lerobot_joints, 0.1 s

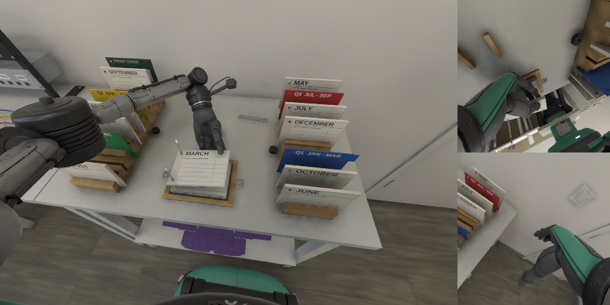R joints 116 105 -84 126 -93 76 -159, 404 -404 258, 1 1 -100, 100 0 1, 96, tips 15 -12 123, 21 106 124, 4 106 125, -13 107 122, -28 104 102. L joints 78 24 -85 53 124 -109 54, 429 80 69, -91 -40 7, 4 8 100, 5, tips 14 -37 125, 24 -55 125, 6 -57 125, -10 -43 56, -22 -42 51. Torso joints 223. Base. Head 8 45. Camera 143 11 465, 59 10 -80, 14 -99 -2
{"right_j1.pos": 115.8, "right_j2.pos": 105.3, "right_j3.pos": -83.7, "right_j4.pos": 126.0, "right_j5.pos": -92.9, "right_j6.pos": 75.8, "right_j7.pos": -158.5, "right_grip.pos": 100, "right_thumb_x.pos": 15.0, "right_thumb_y.pos": -12.0, "right_thumb_z.pos": 123.1, "right_index_x.pos": 21.1, "right_index_y.pos": 105.6, "right_index_z.pos": 124.2, "right_middle_x.pos": 4.0, "right_middle_y.pos": 106.3, "right_middle_z.pos": 125.3, "right_ring_x.pos": -12.5, "right_ring_y.pos": 106.7, "right_ring_z.pos": 121.6, "right_little_x.pos": -28.1, "right_little_y.pos": 104.4, "right_little_z.pos": 102.2, "left_j1.pos": 78.0, "left_j2.pos": 23.6, "left_j3.pos": -84.6, "left_j4.pos": 52.5, "left_j5.pos": 123.6, "left_j6.pos": -109.4, "left_j7.pos": 54.3, "left_grip.pos": 5, "left_thumb_x.pos": 14.3, "left_thumb_y.pos": -36.8, "left_thumb_z.pos": 124.7, "left_index_x.pos": 23.8, "left_index_y.pos": -55.5, "left_index_z.pos": 125.3, "left_middle_x.pos": 6.2, "left_middle_y.pos": -57.2, "left_middle_z.pos": 125.2, "left_ring_x.pos": -9.9, "left_ring_y.pos": -43.4, "left_ring_z.pos": 55.5, "left_little_x.pos": -21.7, "left_little_y.pos": -41.6, "left_little_z.pos": 50.5, "t1.pos": 223.5, "forward.pos": 0.0, "left.pos": 0.0, "turn_left.pos": 0.0, "pan.pos": 7.9, "tilt.pos": 45.0}

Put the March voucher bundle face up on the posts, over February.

{"right_j1.pos": 115.8, "right_j2.pos": 105.3, "right_j3.pos": -83.7, "right_j4.pos": 126.0, "right_j5.pos": -92.9, "right_j6.pos": 75.8, "right_j7.pos": -158.5, "right_grip.pos": 100, "right_thumb_x.pos": 14.9, "right_thumb_y.pos": -12.0, "right_thumb_z.pos": 123.1, "right_index_x.pos": 21.1, "right_index_y.pos": 105.6, "right_index_z.pos": 124.3, "right_middle_x.pos": 3.9, "right_middle_y.pos": 106.3, "right_middle_z.pos": 125.3, "right_ring_x.pos": -12.6, "right_ring_y.pos": 106.7, "right_ring_z.pos": 121.6, "right_little_x.pos": -28.2, "right_little_y.pos": 104.3, "right_little_z.pos": 102.2, "left_j1.pos": 78.0, "left_j2.pos": 23.6, "left_j3.pos": -84.6, "left_j4.pos": 52.5, "left_j5.pos": 123.6, "left_j6.pos": -109.4, "left_j7.pos": 54.4, "left_grip.pos": 7, "left_thumb_x.pos": 14.3, "left_thumb_y.pos": -35.8, "left_thumb_z.pos": 124.7, "left_index_x.pos": 23.7, "left_index_y.pos": -57.5, "left_index_z.pos": 125.3, "left_middle_x.pos": 6.2, "left_middle_y.pos": -59.2, "left_middle_z.pos": 125.2, "left_ring_x.pos": -10.1, "left_ring_y.pos": -43.7, "left_ring_z.pos": 55.3, "left_little_x.pos": -20.9, "left_little_y.pos": -40.8, "left_little_z.pos": 51.2, "t1.pos": 223.5, "forward.pos": 0.2, "left.pos": 0.1, "turn_left.pos": 0.0, "pan.pos": 8.0, "tilt.pos": 44.9}
